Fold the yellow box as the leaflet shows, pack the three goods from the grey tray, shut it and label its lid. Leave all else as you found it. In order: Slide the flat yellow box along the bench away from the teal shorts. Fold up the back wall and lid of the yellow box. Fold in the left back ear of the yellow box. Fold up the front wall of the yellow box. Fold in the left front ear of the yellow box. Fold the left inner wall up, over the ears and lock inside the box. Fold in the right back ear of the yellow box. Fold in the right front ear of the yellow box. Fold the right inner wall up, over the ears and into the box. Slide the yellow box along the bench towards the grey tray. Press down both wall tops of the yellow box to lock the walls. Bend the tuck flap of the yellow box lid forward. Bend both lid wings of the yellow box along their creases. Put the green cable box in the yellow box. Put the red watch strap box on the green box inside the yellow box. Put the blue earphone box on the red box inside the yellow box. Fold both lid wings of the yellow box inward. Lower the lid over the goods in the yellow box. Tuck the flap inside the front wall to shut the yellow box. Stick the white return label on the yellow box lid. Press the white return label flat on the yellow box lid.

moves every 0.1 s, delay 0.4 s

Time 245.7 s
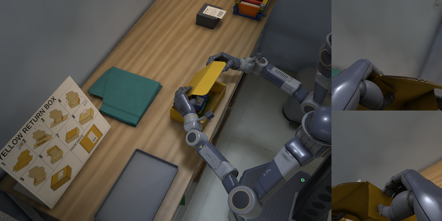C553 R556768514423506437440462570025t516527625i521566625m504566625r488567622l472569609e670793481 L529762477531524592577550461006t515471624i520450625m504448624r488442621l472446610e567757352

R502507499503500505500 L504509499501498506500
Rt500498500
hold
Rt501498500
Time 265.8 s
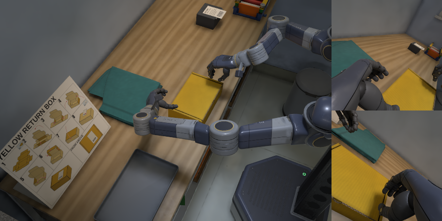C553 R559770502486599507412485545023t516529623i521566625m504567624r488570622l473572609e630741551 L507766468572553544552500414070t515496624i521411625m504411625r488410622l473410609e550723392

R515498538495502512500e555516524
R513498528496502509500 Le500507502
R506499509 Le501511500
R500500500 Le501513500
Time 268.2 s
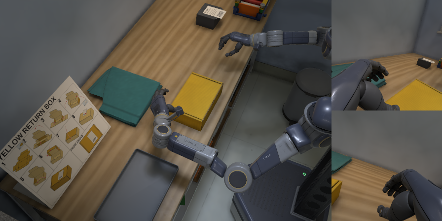C553 R573769547444583502433453558030t515525624i521569625m504569625r488570622l473572609e691757553 L509767468546556569561537430070t515496624i521411625m504411625r488410622l473410609e564756374

R517505547509504509500 L508500499496488512500
R517506547510503508500 L508499500496488512500
R516507547511502507500 L508499500495488512500
R516507547512501506500 L507499500493490511500
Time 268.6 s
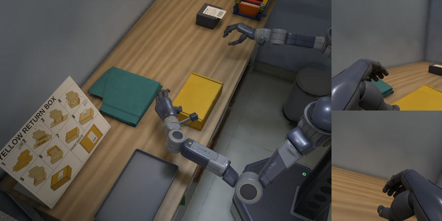C553 R580770569431571513447438558030t515525624i521569625m504569625r488570622l473572609e706763542 L511767468524556579562554443070t515496624i521411625m504411625r488410622l473410609e575767369

R516507547512501505500 L507498501490493510500
R516508547512501503500 L507498502487496509500e492484488
R516509546511500501500 L507498502486498509500e496499504
R515509546511499500500 L506498503485499509500e507526529
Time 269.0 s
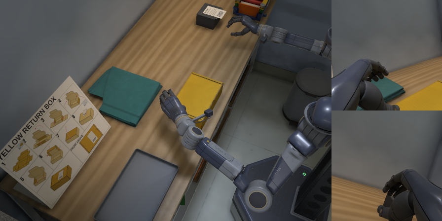C553 R587773591424560526457424548030t515525624i521569625m504569625r488570622l473572609e709768534 L513767467498564577562561450070t515496624i521411625m504411625r488410622l473410609e582770364

R513509545511499500500 L505499501484498509500e509532539
R507510540509500500500 L505501500483498508500e503518530
R500511532507500499500 L504500500484500507500e495506521
R490511523504500499500 L504500499484503506500e489498514
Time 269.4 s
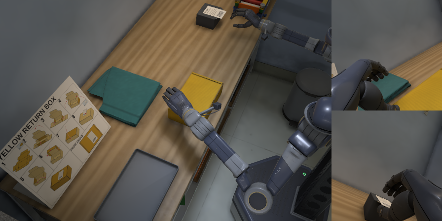C553 R594777612422551536460415534030t515525624i521569625m504569625r488570622l473572609e704769536 L515767468484576562556559442070t515496624i521411625m504411625r488410622l473410609e581767360

R484510516 L504499500484505505500e484492511
R489506507 L503498501484507504500e481488510
R497501501 L504500501484508502500
R501499499 L505499501484508502500
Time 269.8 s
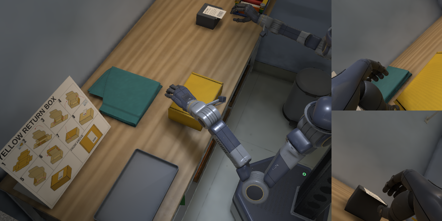C553 R596781628422547541459412523030t515525624i521569625m504569625r488570622l473572609e695767544 L517767468475586545551551431070t515496624i521411625m504411625r488410622l473410609e583776374

L505499501484507503500
L504499501484508502500
L503500501485509501500
L503500501487509498500
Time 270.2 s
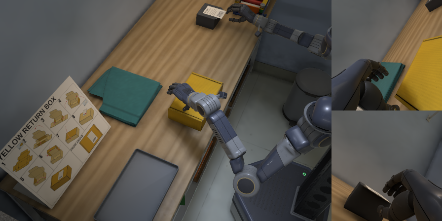C553 R591784632422547541458412523030t515525624i521569625m504569625r488570622l473572609e687766548 L518767468473593525541534415070t515496624i521411625m504411625r488410622l473410609e575771377

L503500500488510495500
L503499500489512494500
L502499500490512493500
L502500500490512492500
